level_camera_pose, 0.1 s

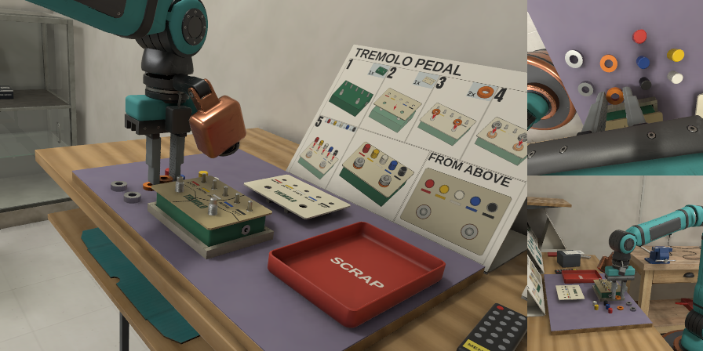R -127 255 664, 0 100 -1, 77 1 64, 25. Camera 312, 4 34 94, 99 -11 0
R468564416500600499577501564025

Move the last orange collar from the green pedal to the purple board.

R467569417500600500577500564000
